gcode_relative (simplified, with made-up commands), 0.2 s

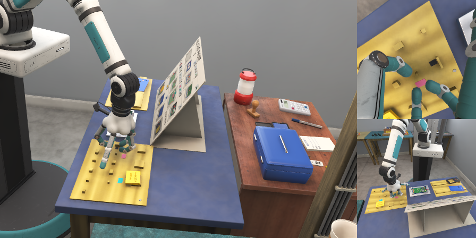R 579 -181 29, -11 2 -99, 91 40 -9, 32, tips 0 -25 133, 112 -36 129, 14 19 133, -14 19 133, -111 -36 131. Base. Camera 1024 -1135 786, -21 84 -51, 94 31 12

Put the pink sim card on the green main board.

G91 G1 X4.6 Y5.2 Z-7.1 A0.1 B0.0 C0.1 S26.9
M100 (thumb) 0.0 3.1 -1.2
M100 (index) -0.9 0.2 1.0
M100 (middle) -2.1 -2.9 -1.9
M100 (ring) 1.6 -2.3 -1.9
M100 (little) 1.3 0.9 0.8
